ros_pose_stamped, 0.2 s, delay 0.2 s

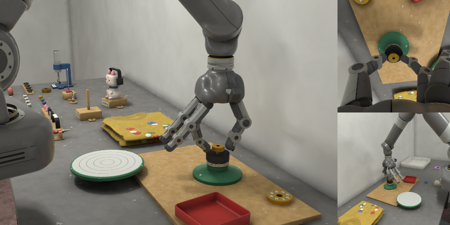R 564 -63 96, 0 1 -100, -90 43 1, 36, tips 0 -31 176, 30 123 159, 0 29 178, -30 123 159. Camera -114 -771 453, 58 77 -28, 80 -60 -1
pose: {position: {x: 0.5642, y: -0.0629, z: 0.0961}, orientation: {x: 0.533, y: -0.846, z: -0.004, w: 0.000}}
gripper: {position: 0.0365}
thumb: {thumb_x: 0.0000, thumb_y: -0.0310, thumb_z: 0.1759}
index: {index_x: 0.0303, index_y: 0.1225, index_z: 0.1590}
middle: {middle_x: 0.0000, middle_y: 0.0288, middle_z: 0.1777}
ring: {ring_x: -0.0303, ring_y: 0.1227, ring_z: 0.1588}

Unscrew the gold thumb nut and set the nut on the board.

pose: {position: {x: 0.5633, y: -0.0637, z: 0.0962}, orientation: {x: 0.534, y: -0.846, z: -0.004, w: 0.002}}
gripper: {position: 0.0308}
thumb: {thumb_x: 0.0000, thumb_y: -0.0250, thumb_z: 0.1759}
index: {index_x: 0.0303, index_y: 0.1245, index_z: 0.1570}
middle: {middle_x: 0.0000, middle_y: 0.0238, middle_z: 0.1777}
ring: {ring_x: -0.0303, ring_y: 0.1244, ring_z: 0.1572}
